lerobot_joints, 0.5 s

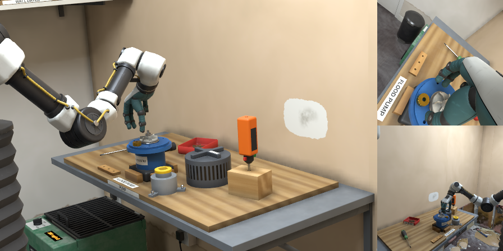R joints 31 22 93 54 -100 -46, 523 -270 194, 0 0 -100, 51 86 0, 53, tips 15 12 125, 23 80 126, 6 79 125, -10 40 67, -22 39 60. Torso joints 449. Base. Camera -1112 -1277 640, 87 44 -23, 43 -90 -7
{"j1.pos": 31.0, "j2.pos": 22.0, "j3.pos": 92.6, "j4.pos": 53.7, "j5.pos": -99.8, "j6.pos": -46.1, "grip.pos": 55, "thumb_x.pos": 15.3, "thumb_y.pos": 12.4, "thumb_z.pos": 124.8, "index_x.pos": 23.4, "index_y.pos": 80.5, "index_z.pos": 125.6, "middle_x.pos": 6.1, "middle_y.pos": 79.4, "middle_z.pos": 125.4, "ring_x.pos": -10.0, "ring_y.pos": 40.0, "ring_z.pos": 66.5, "little_x.pos": -21.6, "little_y.pos": 39.2, "little_z.pos": 60.0, "t1.pos": 449.0, "forward.pos": 0.0, "left.pos": 0.0, "turn_left.pos": 0.0}

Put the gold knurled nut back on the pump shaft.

{"j1.pos": 31.4, "j2.pos": 22.2, "j3.pos": 91.9, "j4.pos": 55.5, "j5.pos": -101.5, "j6.pos": -49.2, "grip.pos": 43, "thumb_x.pos": 15.3, "thumb_y.pos": 17.1, "thumb_z.pos": 124.8, "index_x.pos": 23.4, "index_y.pos": 75.1, "index_z.pos": 125.7, "middle_x.pos": 6.1, "middle_y.pos": 75.5, "middle_z.pos": 125.4, "ring_x.pos": -10.0, "ring_y.pos": 40.0, "ring_z.pos": 65.5, "little_x.pos": -20.6, "little_y.pos": 39.2, "little_z.pos": 59.0, "t1.pos": 449.0, "forward.pos": 0.0, "left.pos": 0.0, "turn_left.pos": 0.0}
